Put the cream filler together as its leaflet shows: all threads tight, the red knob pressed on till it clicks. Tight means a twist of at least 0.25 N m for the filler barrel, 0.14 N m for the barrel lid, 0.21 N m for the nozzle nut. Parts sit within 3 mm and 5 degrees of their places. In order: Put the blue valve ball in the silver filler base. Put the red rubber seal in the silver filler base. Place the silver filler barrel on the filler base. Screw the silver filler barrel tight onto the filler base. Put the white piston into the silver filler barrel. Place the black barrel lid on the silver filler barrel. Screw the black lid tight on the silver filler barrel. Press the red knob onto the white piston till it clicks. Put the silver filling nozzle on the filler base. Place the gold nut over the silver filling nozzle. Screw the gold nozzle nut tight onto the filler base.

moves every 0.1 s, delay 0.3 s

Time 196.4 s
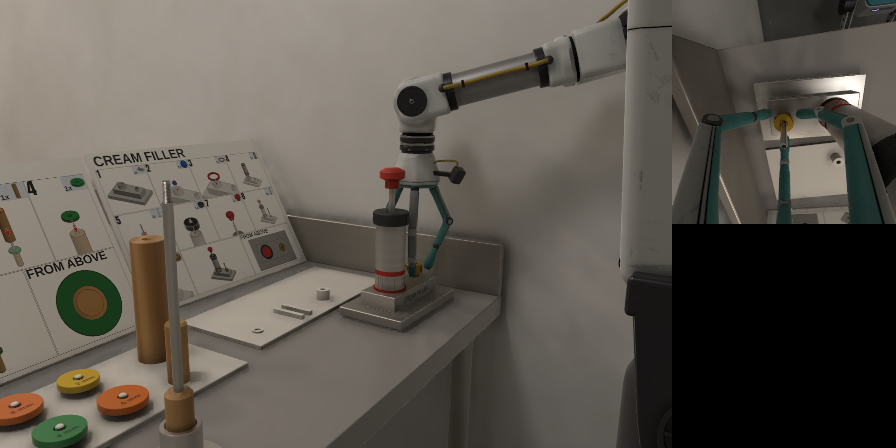C513 R534580510500600500406500467043t500472699i523515699m476515699e611483465

R498498499500455500500
R498499500501462500500t500503500i497499500m502499500
R498499499501474500500t500508500i492496500m507496500
R499499499t500503499i496498499m503498499
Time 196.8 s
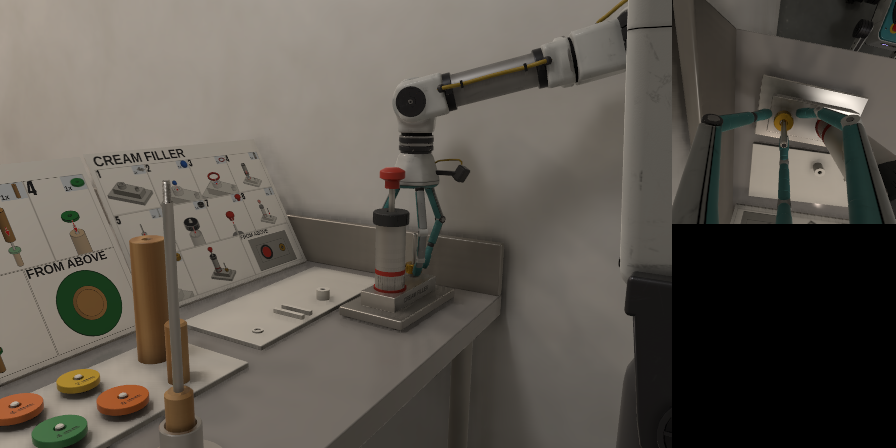C513 R534580510500600500424500435043t500472699i524514700m476514699e610483465

Rt500512496i484491495m516491495
Rt500522492i471483488m527484488
Rt500525491i467481485m530483487
R500498499500501500500t500521493i470481486m522487490
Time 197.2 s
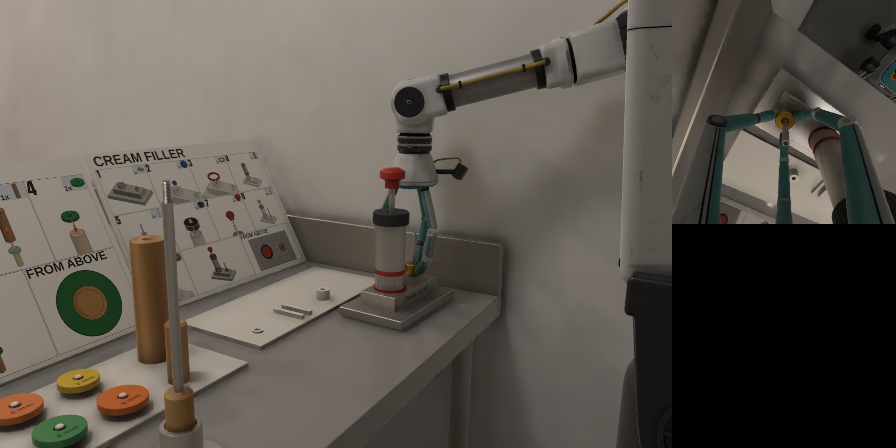C513 R533580511500600500449500414032t500478699i520512700m481511699e610484465

R500498499500506500500t500517495i474482489m518490493
R500498499500512500500
R500498499500517500500
R501498499500520500500t500519493i471482487m520489491
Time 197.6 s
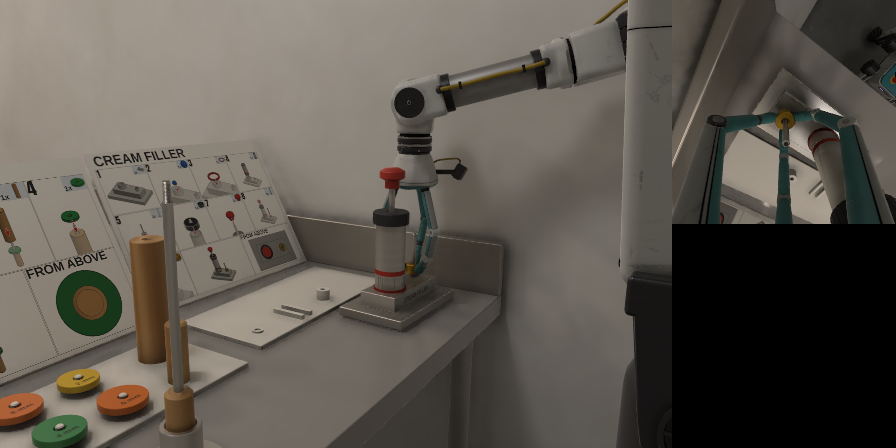C513 R533581511500600501451501413022t500482697i518512699m488507696e610484465

R501498499500521500500t500522492i466481484m522486489
R501498499500520500500t500525490i462480481m525484487
R501498498500515500500t500526490i459479480m526482486
Ri458480480m525481487
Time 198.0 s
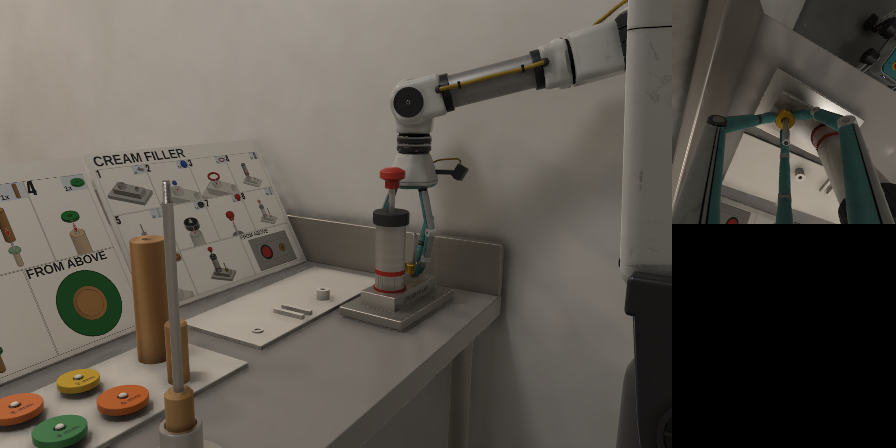C513 R533581511500600500439500421023t500482698i520510699m490508697e610484465

Ri459482481m523480487
hold
hold
hold
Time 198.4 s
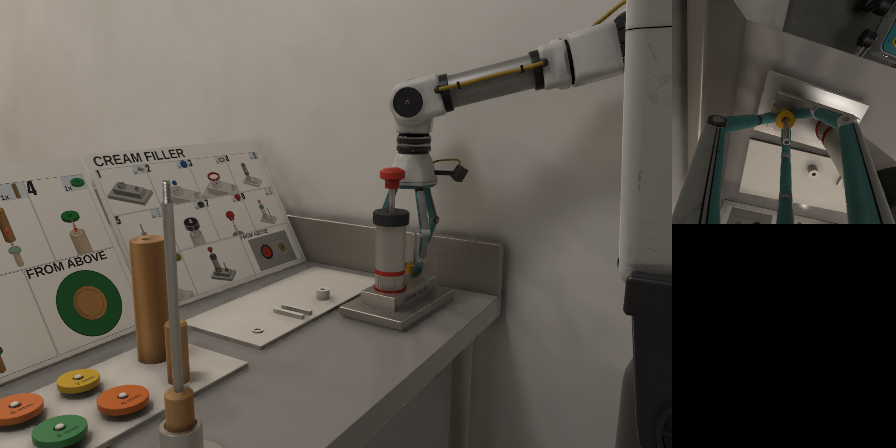C513 R533581511500600500426500433022t500482697i521508699m492509696e610484465

R502498497500504500500t501526490i458483481m523480487
R502498497500507500500
R502498497500508500500
Rt501526490i458484481m522479487
hold
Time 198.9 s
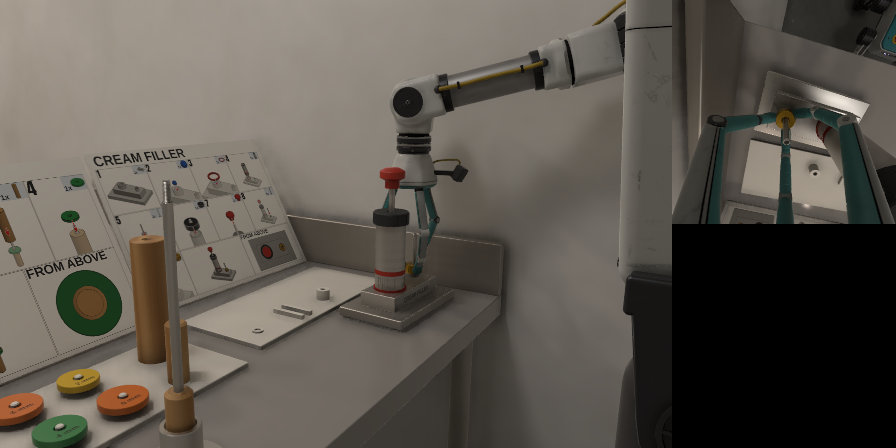C513 R533581511500600500425500434022t500482697i521509699m491508696e610484465

R501498497
Rt501526491i457485481m522478487
Rt501525491
R500498498500500500500t501526491
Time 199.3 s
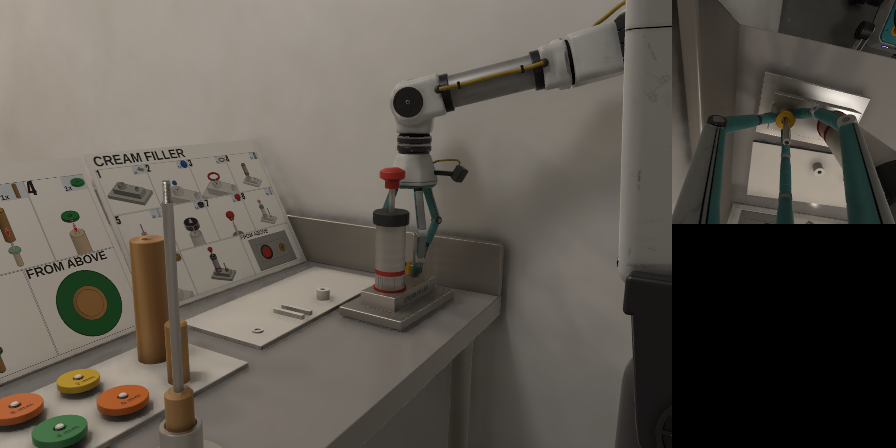C513 R533581511500600500421500439022t500482697i521509699m491508696e610484465

Rt501526490
Rt501526490i457485480
Rt501525490i456485480m521478487
R500498498500500500500t501525490
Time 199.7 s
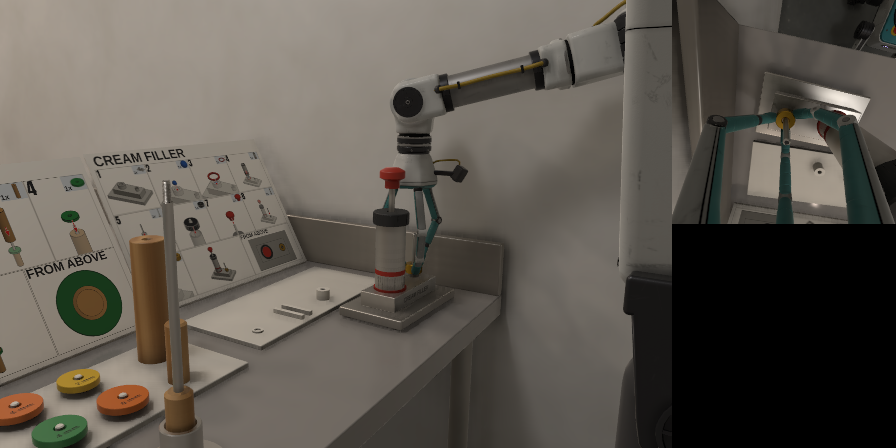C513 R533581511500600500421500439022t500482697i521509699m491508696e610484465

Rt502525490
Rt502525490m522478487
Rt502525491i456486480
Rt502524491i459483481m522482488
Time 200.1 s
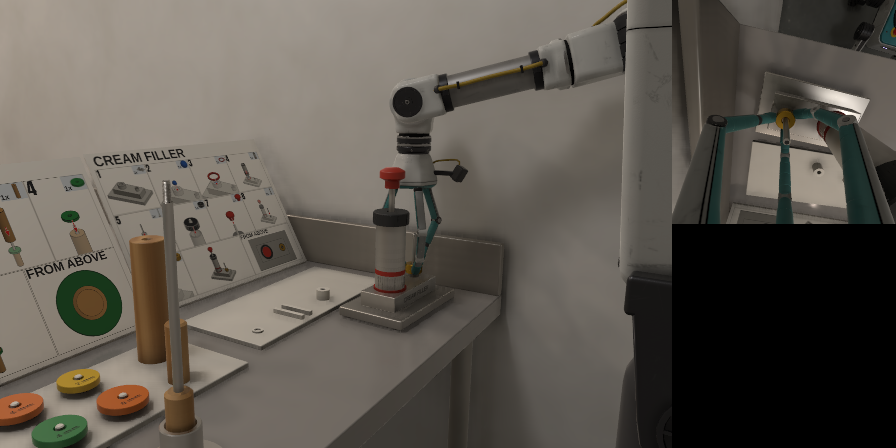C513 R533581511500600499422500438022t500482697i520509699m491507696e609484465

Rt501512496i479493493m510490495
Rt500499500i500500501m500500501
Ri500501500m499500500
Rt500499500i501501500m498500500
Rt500499499i500501499m498501499
Rt500498500i502502500m497501500
Rt500498500i502502500
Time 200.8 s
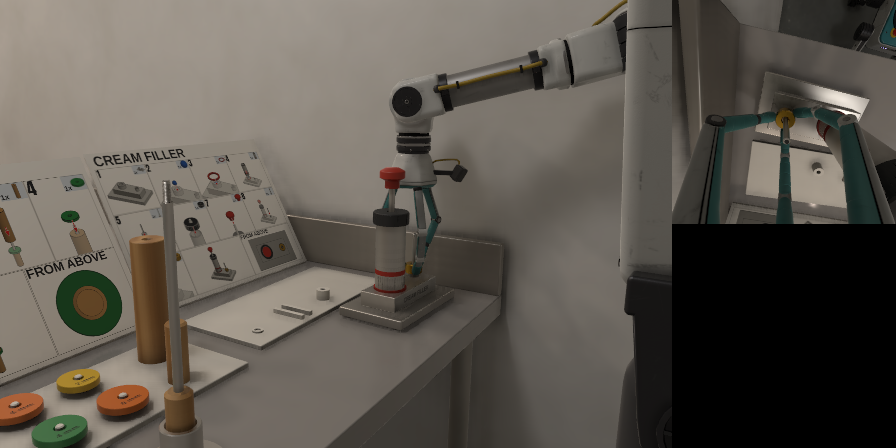C513 R533580511500600499422500438027t500480697i523510700m489508697e609484465

Rt500498500i501501500
R501493498501501500500t500499500
R501485498t500499501m494503501
R501468498t500498502i499501500m492504502
R501449498t500497502m492504502
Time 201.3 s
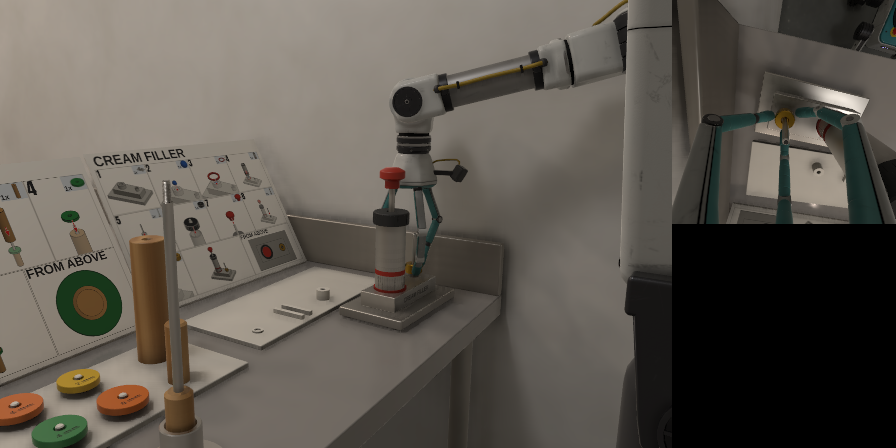C513 R533581511500600499421500438032t500477697i525512699m486509697e609484465

R500434498501501501500i499501500
R499426498502500501500
R497423499505500502500t500499500
R494423501509500503500m499500500
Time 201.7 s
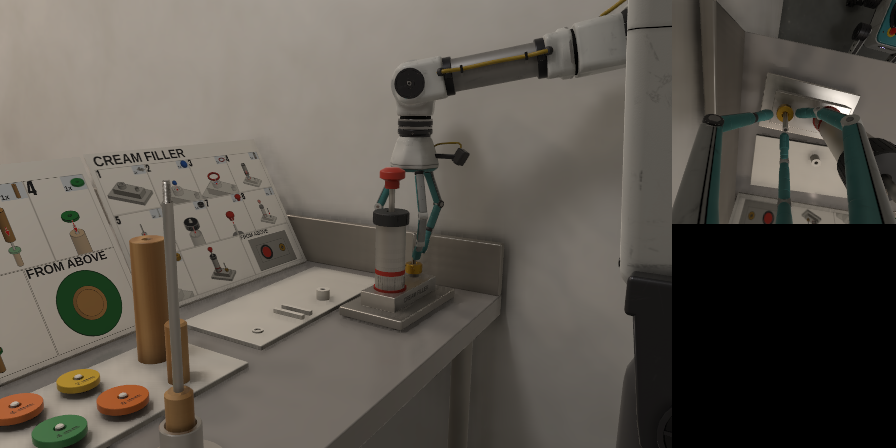C513 R533571511500600501421500439040t500474699i524513699m478513699e611482465

R488427505514500506500
R482435509519500508500
R474451513521500509500
R466470519521500510500
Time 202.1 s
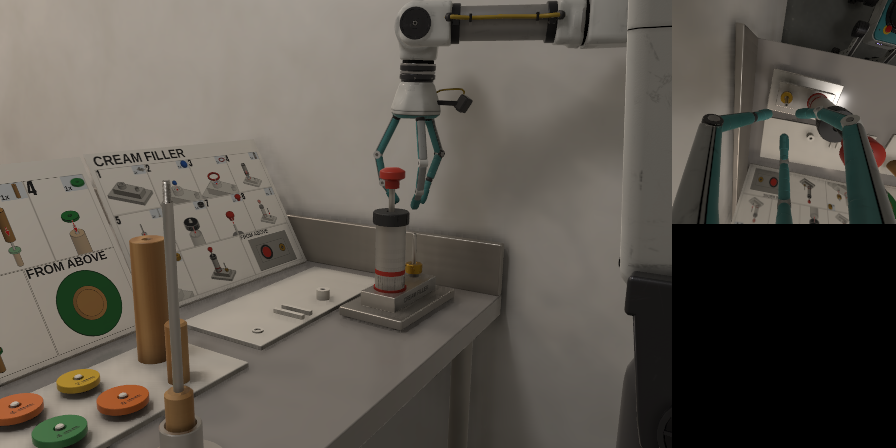C513 R532547512497600507421502439041t500473699i524513699m477513699e615477464

R464491520518500509500
R467508519515500508500
R476515514512500506500
R486513508
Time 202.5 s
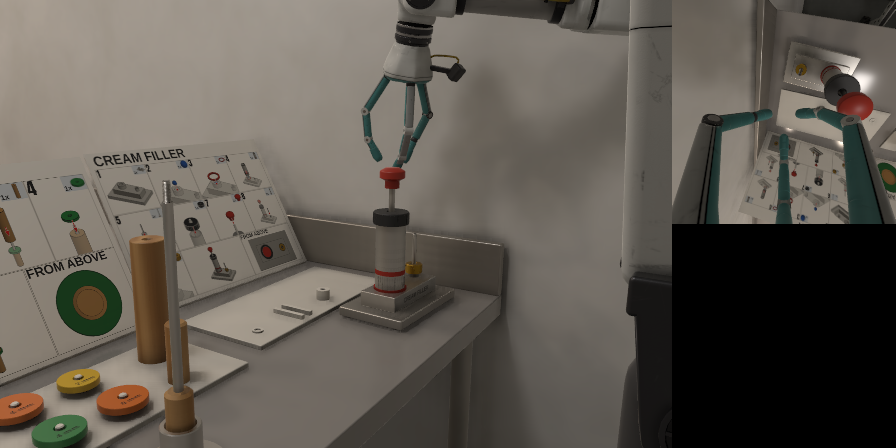C513 R521533520487595530420508441041t500473699i524513699m477513699e615476463

R494508503
hold
hold
R500500498
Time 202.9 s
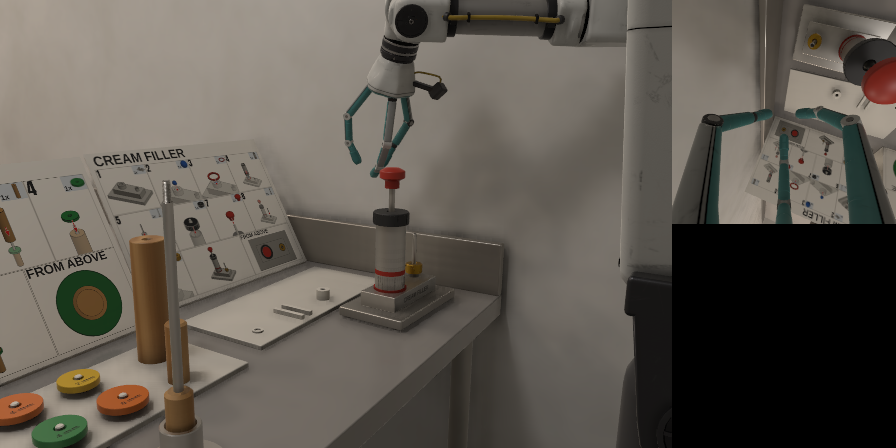C513 R515537524483590539420510442041t500473699i524513699m477513699e614478464

hold
R500499498
hold
hold
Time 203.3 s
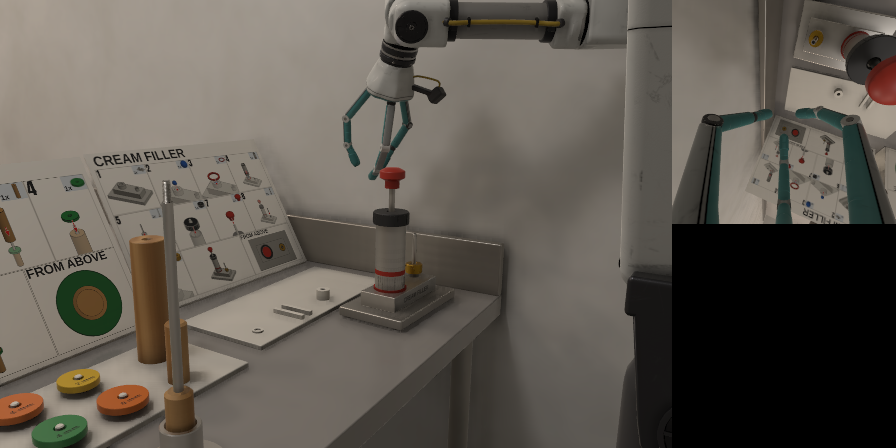C513 R515537524482590540420510441041t500473699i524513699m477513699e614478464

hold
hold
hold
hold
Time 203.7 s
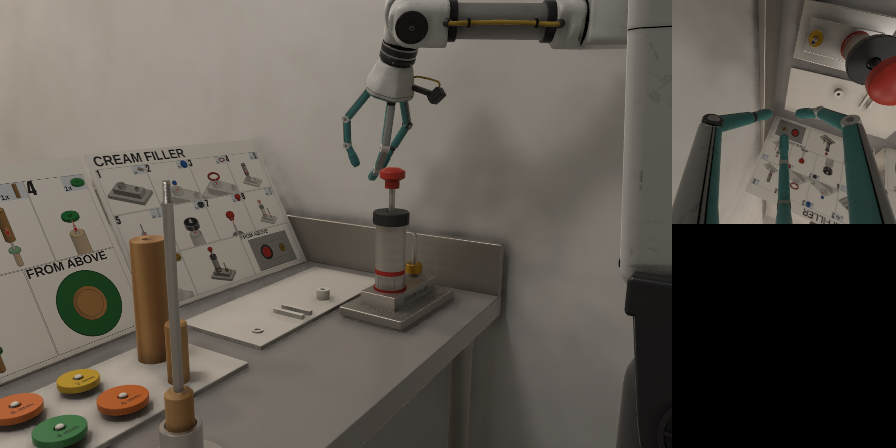C513 R515538524482590540420510441041t500473699i524513699m477513699e614478464

hold
hold
hold
hold
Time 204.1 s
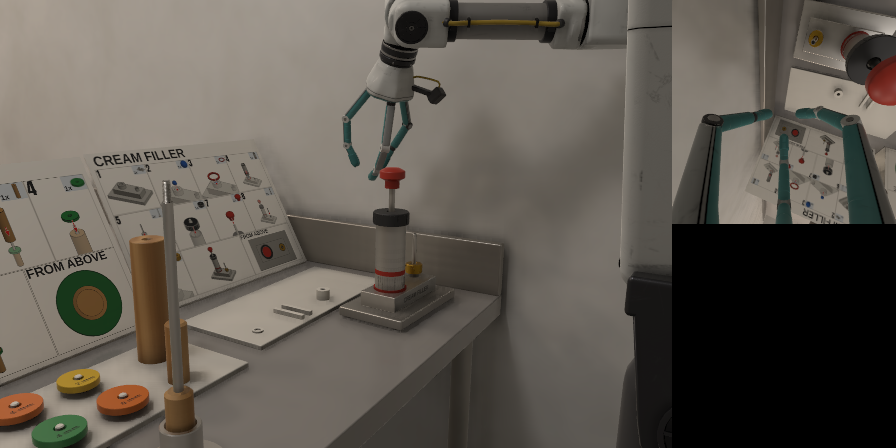C513 R515538524482590540420510441041t500473699i524513699m477513699e614478464

done
